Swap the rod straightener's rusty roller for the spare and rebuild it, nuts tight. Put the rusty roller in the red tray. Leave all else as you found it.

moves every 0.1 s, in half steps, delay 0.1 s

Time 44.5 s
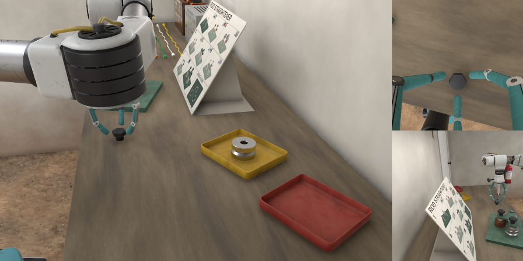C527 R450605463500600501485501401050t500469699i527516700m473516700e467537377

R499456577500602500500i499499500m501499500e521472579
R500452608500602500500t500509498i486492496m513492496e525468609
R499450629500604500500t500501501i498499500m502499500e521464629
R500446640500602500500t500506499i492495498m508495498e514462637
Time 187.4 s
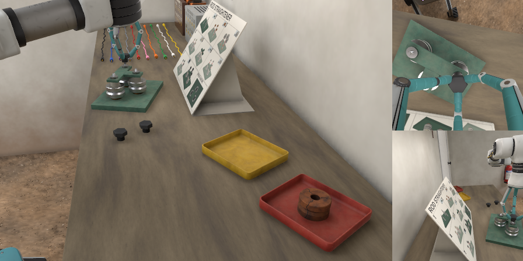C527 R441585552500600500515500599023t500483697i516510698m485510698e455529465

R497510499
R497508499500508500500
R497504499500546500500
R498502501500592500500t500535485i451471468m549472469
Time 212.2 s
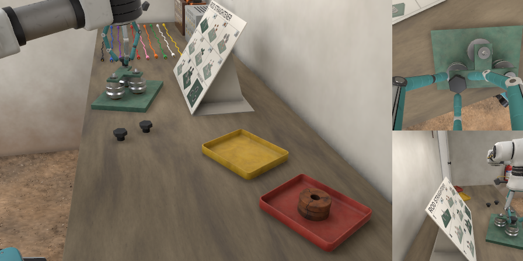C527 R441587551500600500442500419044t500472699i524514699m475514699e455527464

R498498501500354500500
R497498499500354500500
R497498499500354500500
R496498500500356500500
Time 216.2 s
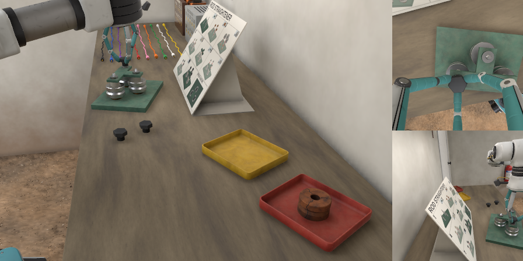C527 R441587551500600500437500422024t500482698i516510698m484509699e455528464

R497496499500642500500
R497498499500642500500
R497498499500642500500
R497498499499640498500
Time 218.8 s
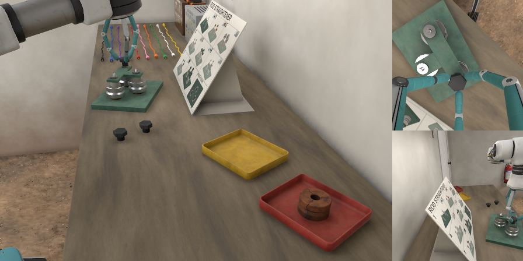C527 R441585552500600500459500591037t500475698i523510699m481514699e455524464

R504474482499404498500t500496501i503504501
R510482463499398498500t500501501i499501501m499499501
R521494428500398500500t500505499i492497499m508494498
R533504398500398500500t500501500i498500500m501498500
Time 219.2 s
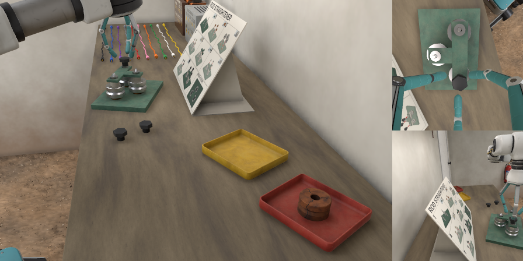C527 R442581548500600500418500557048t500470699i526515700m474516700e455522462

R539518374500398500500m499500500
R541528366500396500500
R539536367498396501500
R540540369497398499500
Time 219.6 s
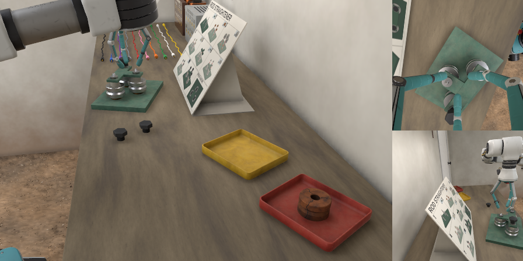C527 R450586525500600501400500493045t500471699i525515700m475514700e468527438

R540542369497398499500
R540540369497398499500
R539540367498396501500
R539540367498396501500
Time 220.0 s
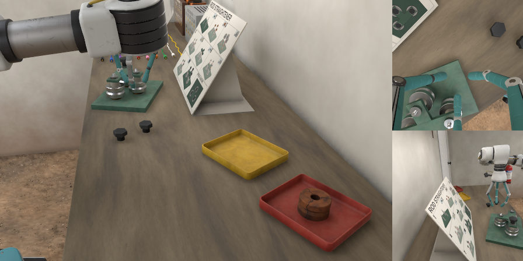C527 R456592505500600501417501445045t500471699i525515700m475514700e472532422

R539540367498396501500
R539538372499400498500
R533532390499414498500
R524526416499432498500e484512407
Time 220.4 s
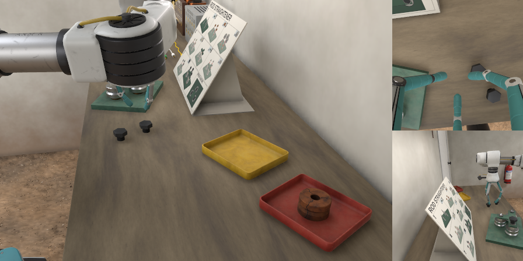C527 R463599483500600501462501408045t500471699i525515700m475514700e472538398

R513514451498458501500
hold
hold
hold
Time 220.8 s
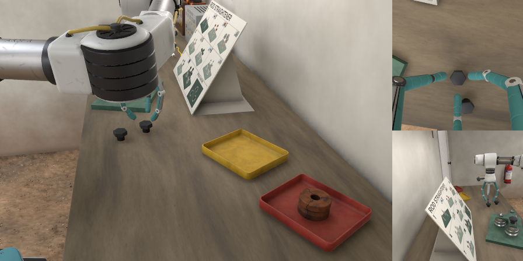C527 R466602474500600500485500401045t500471699i525515700m475514700e470539386

hold
R497506499499500498500
R497516499
R499530498500498500500
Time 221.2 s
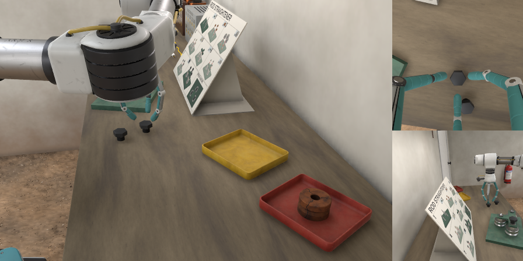C527 R466603474500600500485500401045t500471699i525515700m475514700e470539386

R500536500500498500500t500502500i498499500m502499500
R498532501t500506499i491495498m508495498
R498520501t500502500i499499500m502499500
R496510502t500507498i491495497m509495497
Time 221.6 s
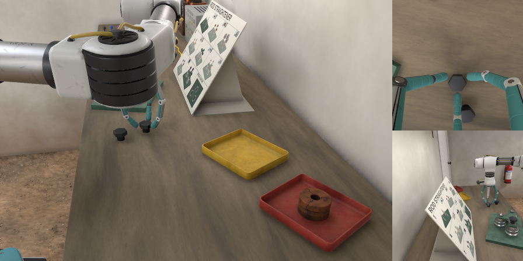C527 R466608474500600500486500401036t500474699i520512699m479512699e470541386

Rt500498501i504502501m497502501
hold
Rt500499502i501500502m499501502
Rt500505500i497498500m503498500
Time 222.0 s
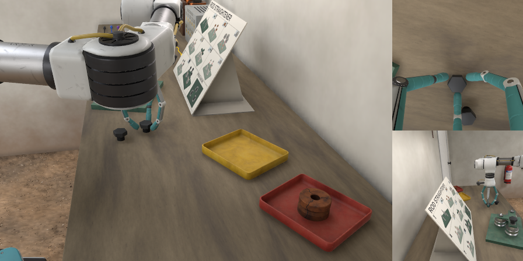C527 R466609474500600500486500401039t500473700i522513699m478513699e470542386

Rm504498500
Rt500502500m501499500
Rt500511497i486492496m513492496
Rt500524491i470483487m529483487
Rt500535485i458476478m542476478
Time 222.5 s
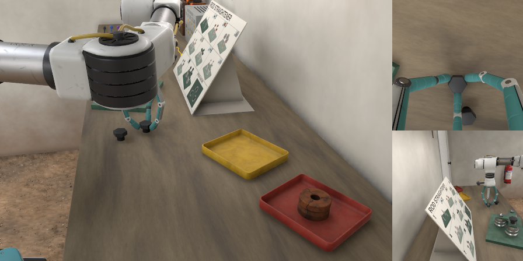C527 R466609474500600500486500401026t500480699i517510699m483510699e470542386

Rt500530488i463478481m538479481
Rt500526490i465478482m536479482
Rt500525491i466479483m534479483
Rt500524491
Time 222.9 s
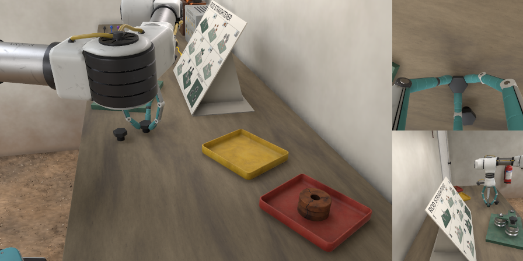C527 R466609474500600500486500401024t500483698i516510699m484510699e470542386

hold
hold
R496486505500492500500
R494474514500480500500
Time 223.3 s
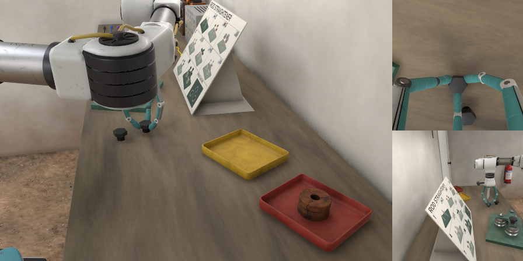C527 R466609474500600500486500401024t500482698i516510699m484510699e470542386

R490462537500450500500
R485460557500420500500
R480460574499394498500
R477460582500384500500e511482578
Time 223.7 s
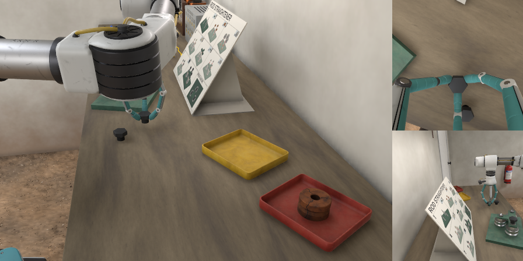C527 R465603482500600500525500403024t500482698i516510699m484510699e472540395

R476458584500380500500
R478460583500378500500
R479462585502378499500
R479462585502378499500
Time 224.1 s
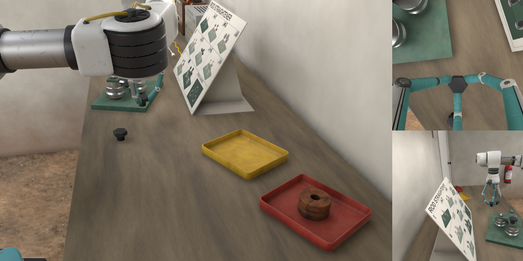C527 R461597496500600500582500443024t500482698i516510699m484510699e473537410

R478460583502378499500i466479483m535480483
R476460584499378498500
R476462584499378498500
R476462584499378498500
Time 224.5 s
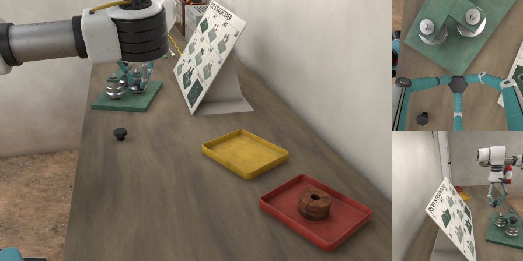C527 R458591511500600500600500509024t500482698i516510699m484510699e472534425

R478462583502378499500e481478580
R478462583502378499500
R479466585502376499500
R478474583500380500500
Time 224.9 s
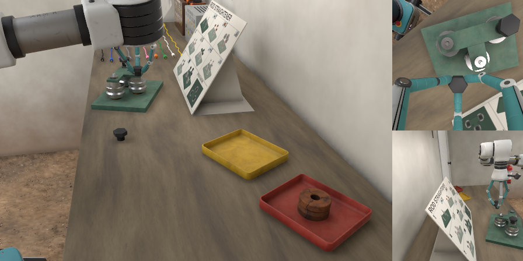C527 R455585525500600500569500572024t500482698i516510699m484510699e468530439

R481486573500396500500
R484496556499420498500
R490502532501450497500t500523492
hold
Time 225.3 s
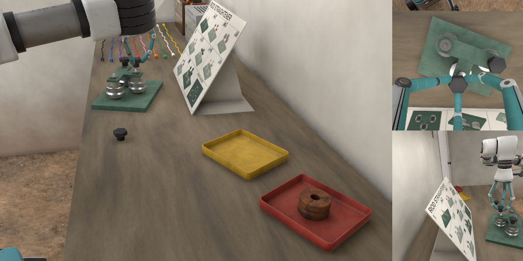C527 R453583536500600500525500597024t500482698i516510699m484510699e464529449

hold
hold
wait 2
R496498500500498500500
R496500500498494501500
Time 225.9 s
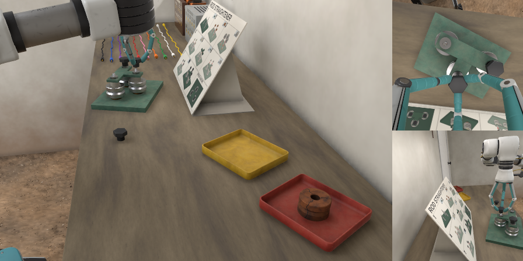C527 R453584536501600500522499598024t500482698i516510699m484510699e464529449

R496504500498492501500
R496506500500490500500
R496510500
R497512499
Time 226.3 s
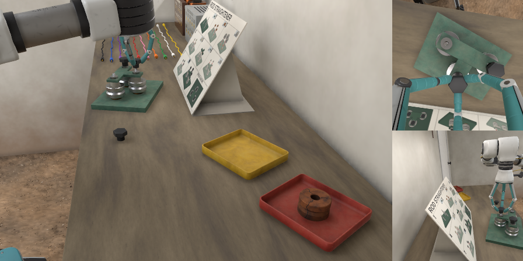C527 R452584536500600500518500598024t500482698i516510699m484510699e464530450

R498510501t500522493m534481484
R498508501500508500500
R498502501500546500500
R496502502500592500500i467482484m533482484
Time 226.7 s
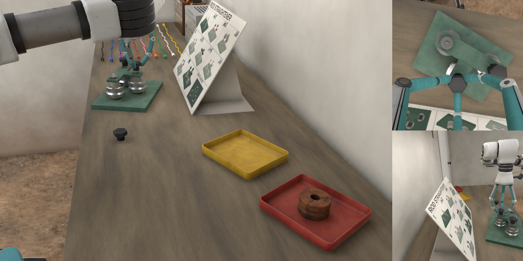C527 R453586536500600500518500598024t500481698i516509699m484510699e464531449

R496502502500626500500t500522492i468483484m531482485
R496502500500640500500t500521493i468483485m530483486
R496500500500644500500
R496500500500646500500t500522493i467482485m532482485
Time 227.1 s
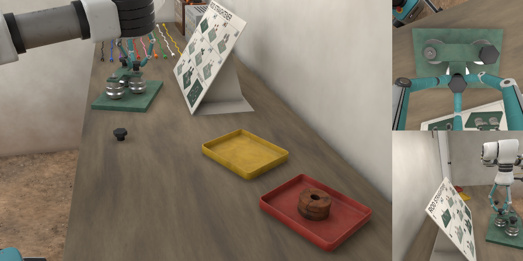C527 R453586536501600500577500564025t500481698i516509698m484510699e464531449

R496500502500646500500
R496500502500646500500
R496500500500646500500t500521493i468483485m530482486
R496502500502646499500
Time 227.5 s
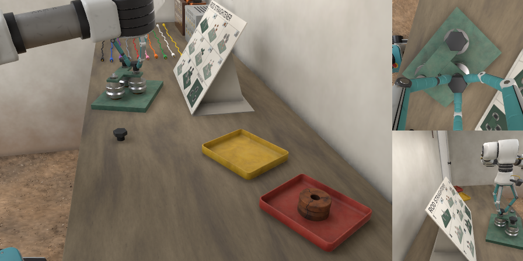C527 R453587536500600500599500486024t500481698i516509698m484510699e464531450

R496502500502646499500e502494495
R496500500502646499500
R497500499500644500500
R496502502500644500500
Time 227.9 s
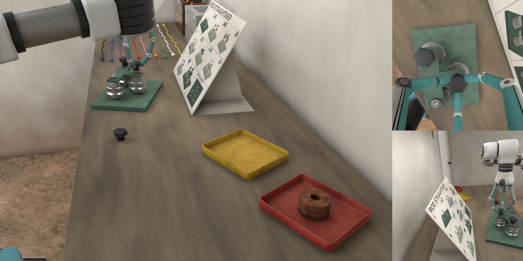C527 R453587536501600500564500423025t500481698i516509698m484510698e464529449

R496502502501646502500
R496500500500646500500
R496500500500646500500
R496500500500646500500
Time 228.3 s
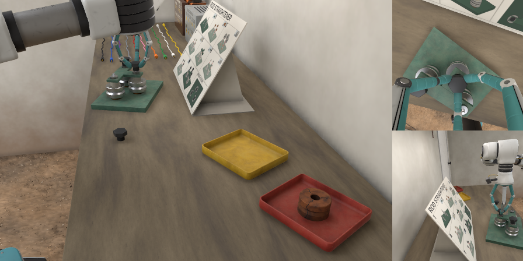C527 R453587536500600500486500401025t500481698i516509698m484510698e464529449

R496502500500646500500
R496502500500646500500i467484485m530481486
R496502502500644500500
R496502502500644500500
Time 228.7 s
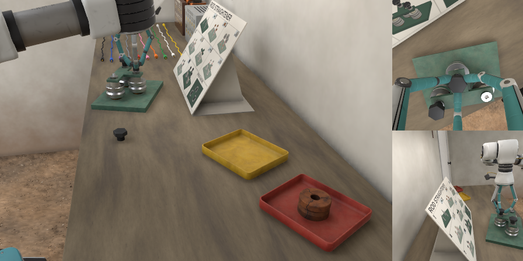C527 R453587536500600500417500444025t500481699i516509698m484509698e464528449

R496502502500644500500
R496502502500644500500
R496500502500630500500
R496500502500608500500
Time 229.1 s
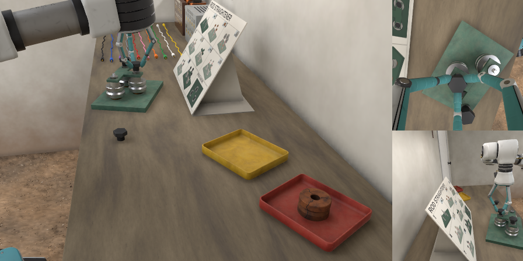C527 R453587536500600500403500524024t500481698i516509698m484509699e464528449

R496502500500568500500
R497502499500534500500
R497500499500512500500
hold
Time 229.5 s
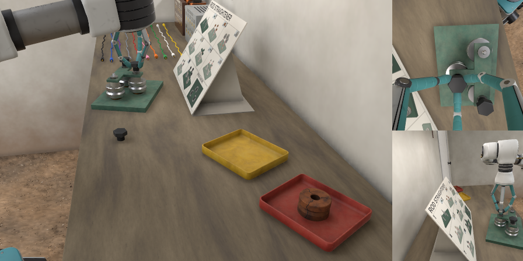C527 R452587536500600500425500566025t500481699i516509698m484509699e464527448

hold
hold
R496502502500498500500t500511497i483491494m516491494
R496502502500496500500t500499500i500500501m500500501
Ri501500500m499500500
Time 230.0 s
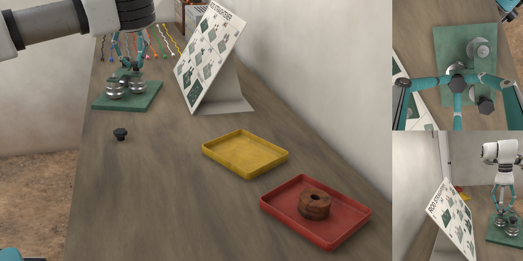C527 R453587536500600500426500568025t500481699i516509698m483509699e464527448

R498502501499494498500t500499500i501501500m499501500
Rt500499500i501501500m499501500
R496498500500488500500t500498500i502501500m498501500
R496496500500450500500t500493500i506503500m495503500
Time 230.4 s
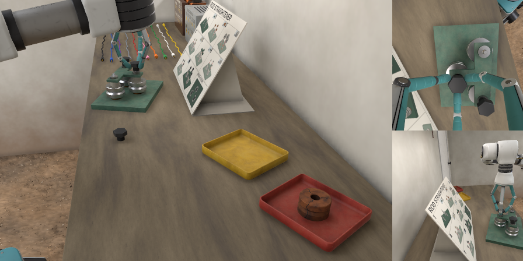C527 R453587536500600500424500565030t500478699i518511699m481510699e464527449

R497496499500406500500i506503500m495503500
R497496499500372500500m496503500
R497496499500360500500
R496498500500356500500
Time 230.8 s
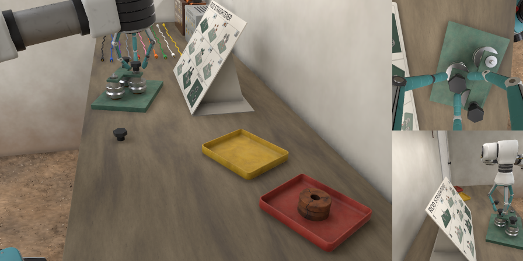C527 R453587536500600500404500529043t500472699i524514699m476513699e464528448

R498498501499356498500
R496498502499356498500
R498498501499356498500
R496498500500356500500
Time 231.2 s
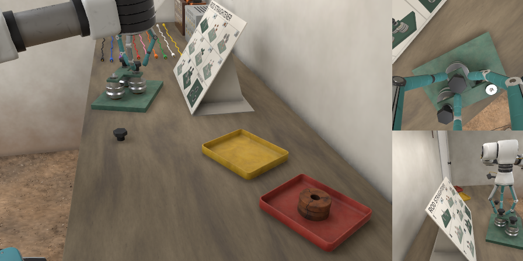C527 R452587536500600500420500440044t500472699i525514699m476514699e464529449

R497498499500356500500
R497496499500354500500
R497496499500354500500
R497496499500354500500
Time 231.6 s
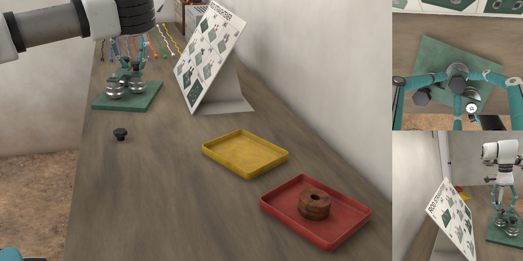C527 R453587536500600500480500402044t500472699i525514699m476514699e464530449

R498498501500356500500
R498498501500356500500
R496496502500356500500
R496496500500356500500
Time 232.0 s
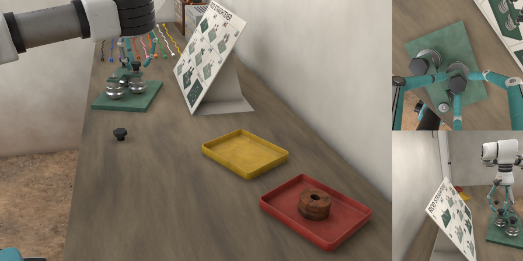C527 R453587536500600500560500420044t500472699i525514699m476514699e464530449

R496496500500356500500
R497498499500356500500
R498498501500354500500
R498498501500354500500
